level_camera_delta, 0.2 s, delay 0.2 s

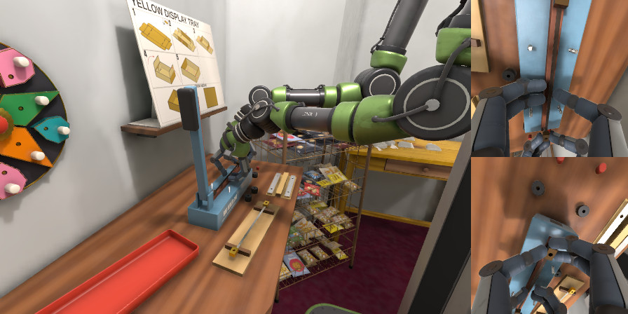R 17 309 759, 2 100 0, 99 -2 15, 4, tips 0 -12 129, 12 8 130, -12 12 131. L -17 313 655, -17 98 13, -92 -21 33, 9, tips 0 13 130, 12 -13 131, -12 -13 131. Base. Camera 382, 1 35 94, 100 -2 0

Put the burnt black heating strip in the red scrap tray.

R500500500500500500496t500502499i500500500m500496498 L499503500500500500499t500500500i500500500m500500500 B500500500
